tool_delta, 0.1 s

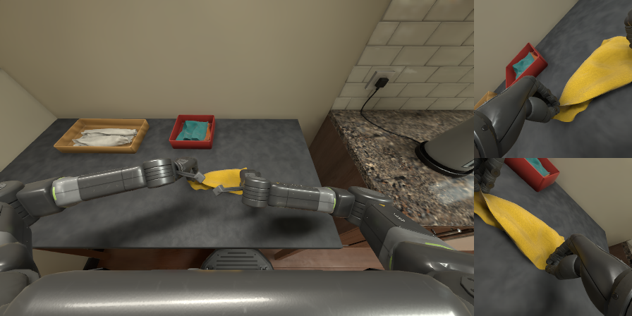R 32 578 286, 0 100 0, -3 0 100, 0, tips 15 37 126, 21 51 126, 4 52 126, -13 56 121, -28 52 110. L -172 553 322, 0 100 0, -17 0 -99, 0, tips 14 -39 124, 21 -50 126, 2 -49 126, -13 -47 122, -28 -49 109. Base. Head 0 53. Camera 594, 0 80 60, 100 0 0

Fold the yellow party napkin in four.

R499500503500500500500t500506498i500497499m500496500r500495500l500498500 L500500500500500500501t506465482i498522489m503511494r500499500l500500500 B500500500
